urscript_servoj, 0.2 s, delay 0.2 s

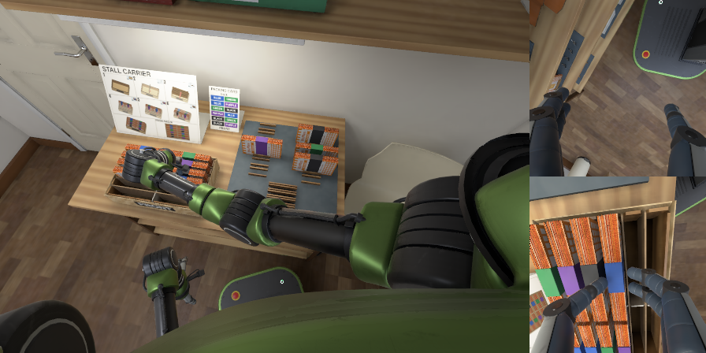R joints -48 40 50 -42 -80 -103, 564 193 136, 3 -4 -100, -90 43 -5, 27, tips 0 -22 145, 12 22 147, -12 22 146. L joints 6 -30 110 0 -110 0, 224 237 -14, 17 2 -99, -98 -10 -17, 126, tips 0 75 145, 12 -74 147, -12 -74 147. Torso joints 718. Base. Head -15 62. Camera 95 -14 904, 45 -12 -88, -26 -97 0
servoj([-0.8326, 0.6899, 0.8808, -0.7283, -1.3880, -1.8004]) # right
rq_move(200) # right
set_thumb([0.000, -0.022, 0.145]) # right
set_index([0.012, 0.022, 0.147]) # right
set_middle([-0.012, 0.022, 0.146]) # right
servoj([0.1024, -0.5270, 1.9192, -0.0025, -1.9154, -0.0015]) # left
rq_move(0) # left
set_thumb([0.000, 0.075, 0.145]) # left
set_index([0.012, -0.074, 0.147]) # left
set_middle([-0.012, -0.074, 0.147]) # left
set_torso([0.718])
set_base([0.000, 0.000, 0.0000])
set_head([-0.2631, 1.0852])

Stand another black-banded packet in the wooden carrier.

servoj([-0.7556, 0.5116, 1.2611, -0.6897, -1.4916, -1.9961]) # right
rq_move(196) # right
set_thumb([0.000, -0.023, 0.145]) # right
set_index([0.012, 0.024, 0.147]) # right
servoj([0.1006, -0.5272, 1.9197, -0.0019, -1.9156, 0.0004]) # left
set_base([0.000, 0.000, -0.0001])
